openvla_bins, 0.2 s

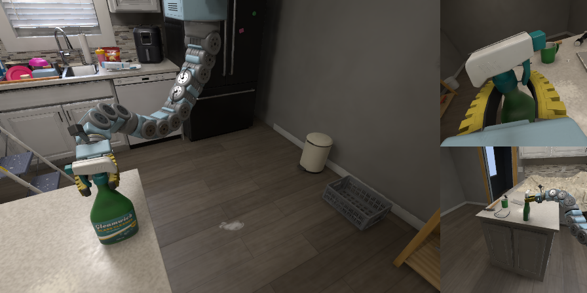R -288 99 516, 41 70 -58, -90 23 -36, 42. Camera 568, 1 -83 -55

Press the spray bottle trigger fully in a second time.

126 128 127 129 129 127 229
